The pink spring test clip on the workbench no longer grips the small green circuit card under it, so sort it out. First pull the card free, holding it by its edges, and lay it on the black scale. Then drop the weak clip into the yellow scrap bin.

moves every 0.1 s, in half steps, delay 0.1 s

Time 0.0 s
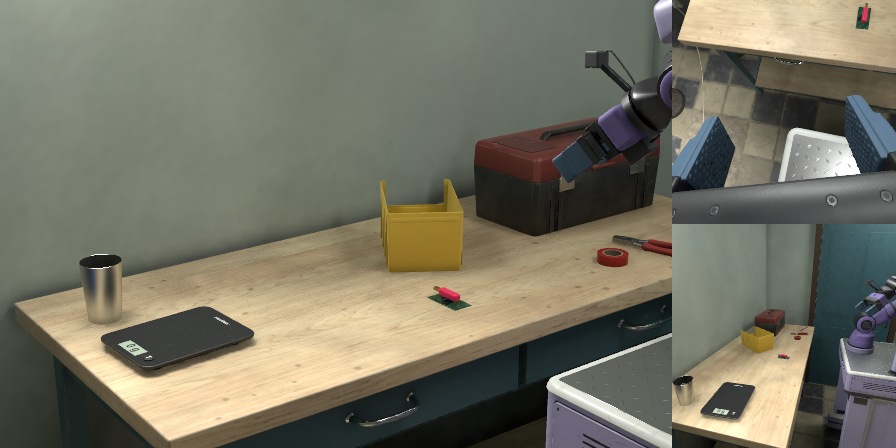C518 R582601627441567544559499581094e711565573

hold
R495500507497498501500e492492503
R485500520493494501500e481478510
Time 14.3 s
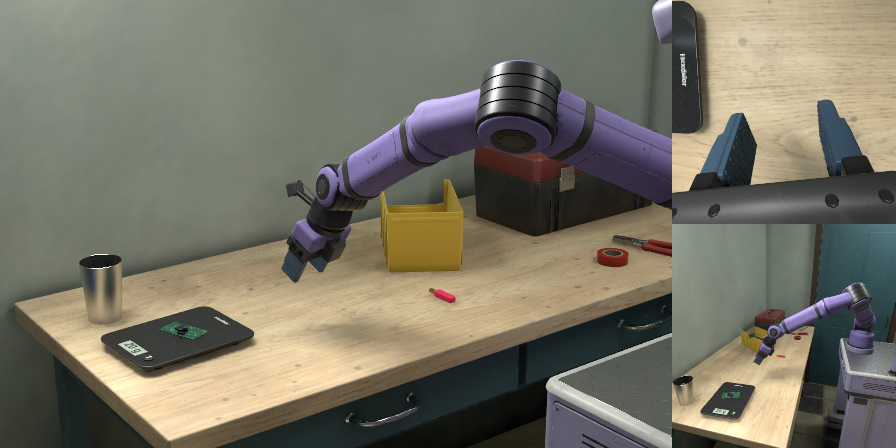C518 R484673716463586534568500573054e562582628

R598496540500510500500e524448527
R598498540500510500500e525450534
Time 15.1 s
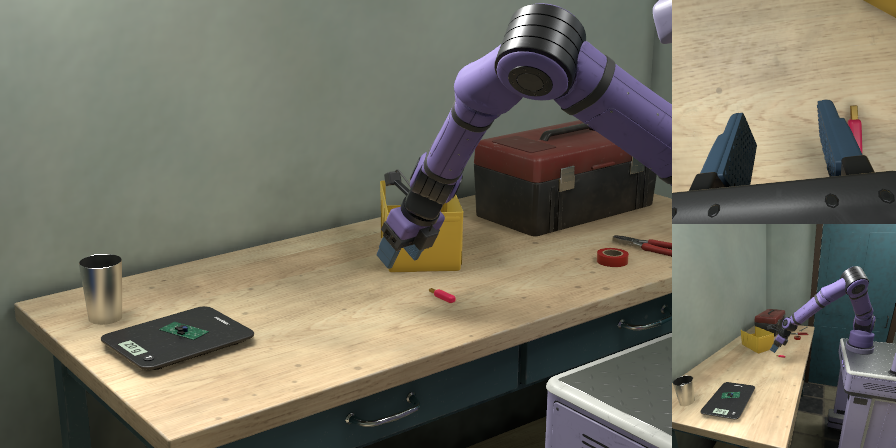C518 R527674734468586539577500563054e570565638

R583512534500508500500
R560514522500506500500
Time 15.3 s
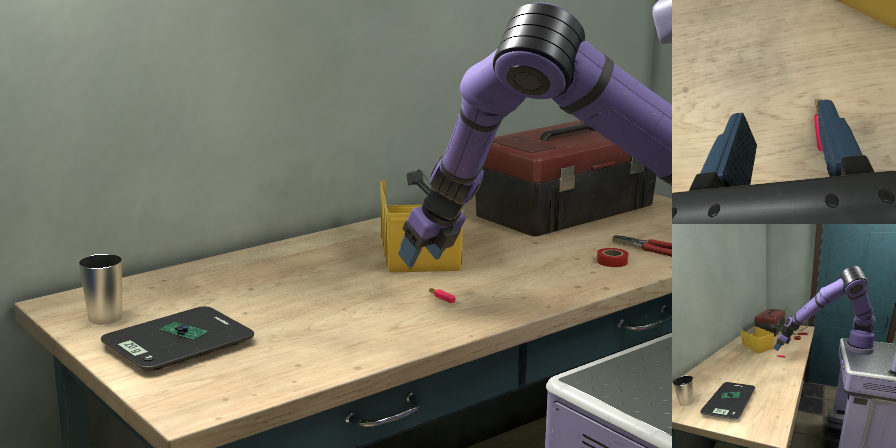C518 R536675738470586540580500560054e570564640

R538512513
R519506506
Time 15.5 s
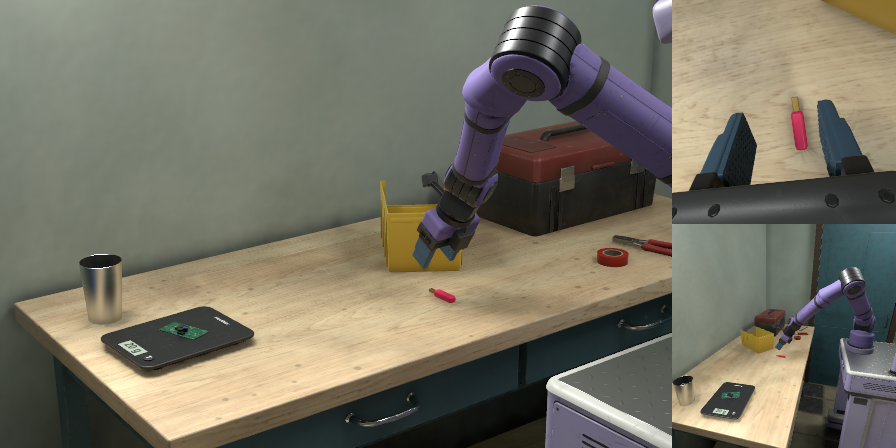C518 R542678740470586541581500559054e568566641

hold
hold
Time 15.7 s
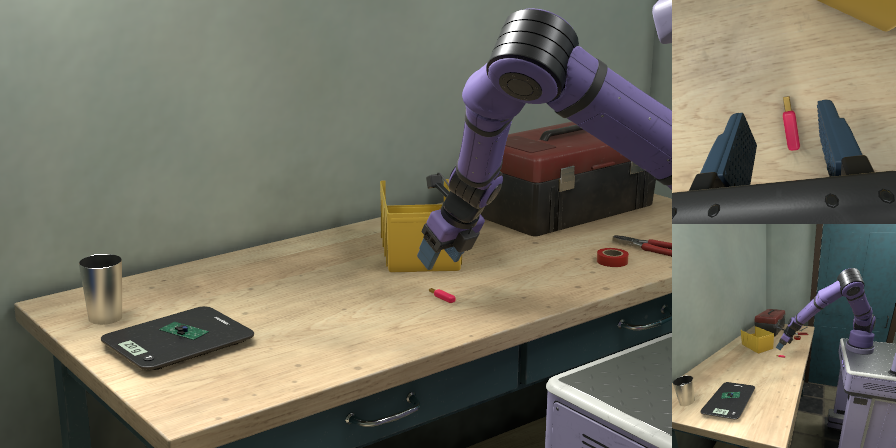C518 R543678741470586541581500559054e568567642

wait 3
R501500498
hold
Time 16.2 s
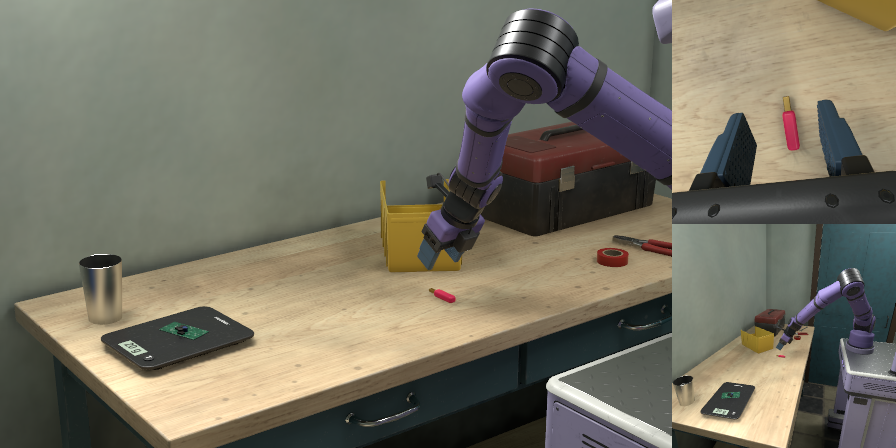C518 R543678741470586541581500559054e568567642

R501498498
hold
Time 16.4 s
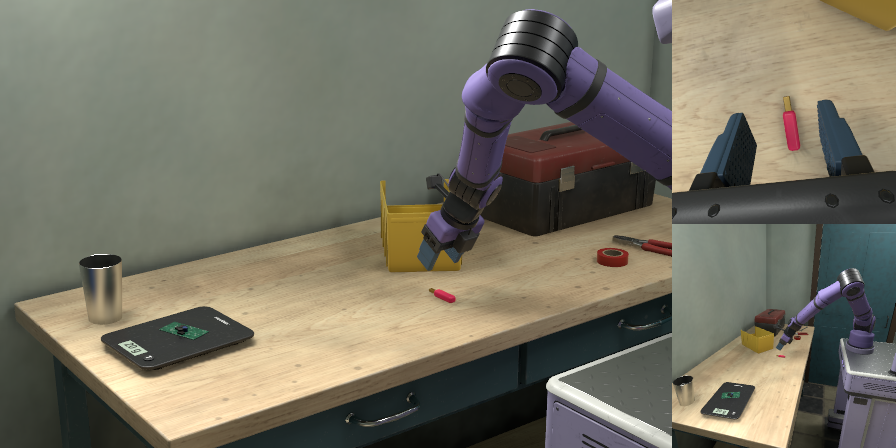C518 R543678740470586541581500559054e568567642

hold
R504510495
R507526492
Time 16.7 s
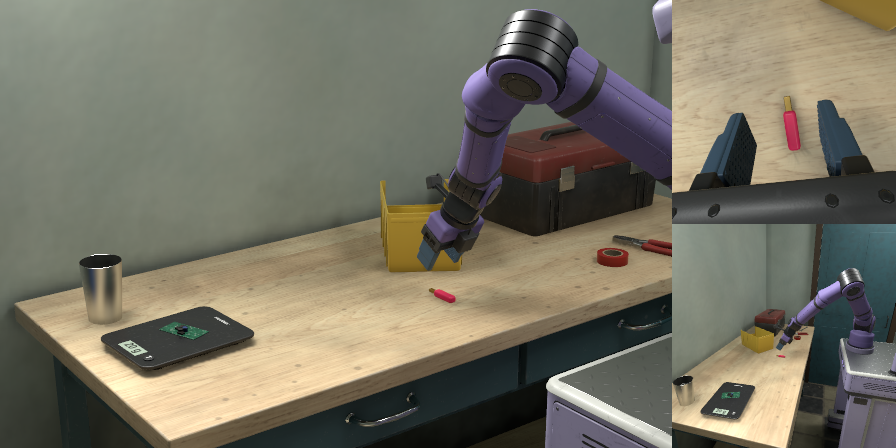C518 R543678740470586541581500559054e568567642

R508544490
R507554492e468554493
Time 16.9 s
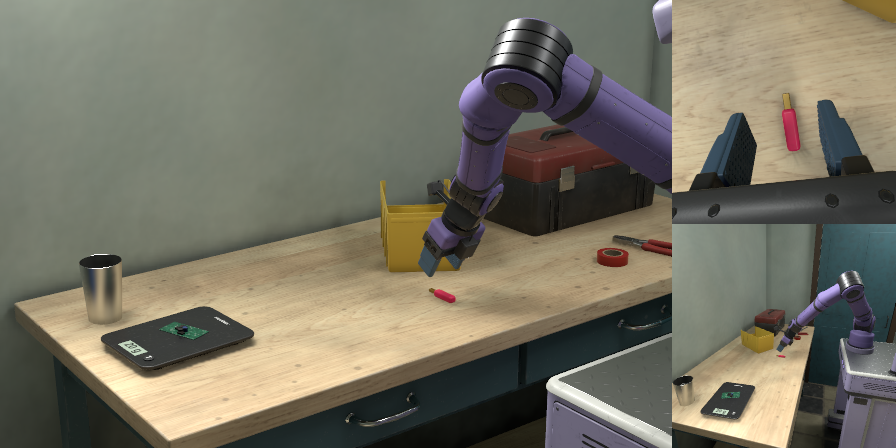C518 R544684739470586541581500559054e565573640

R507546494e474546496
R505532498e482534497
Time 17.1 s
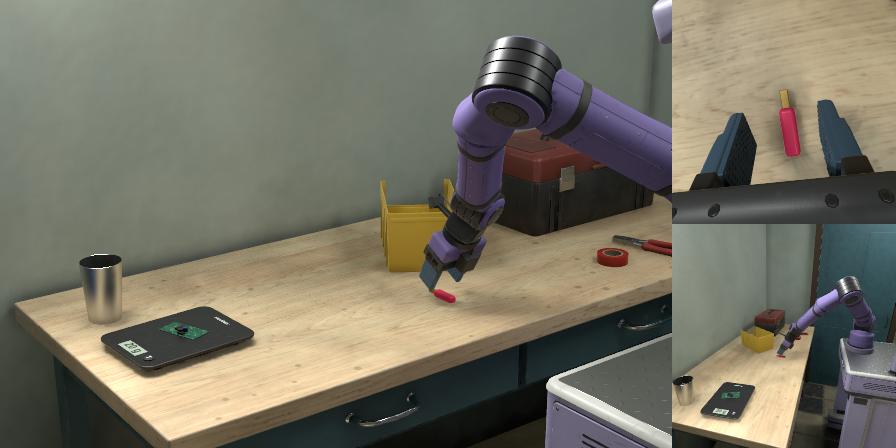C518 R544689739471586541581500559054e563576640

R503520497e488522497
R503512499
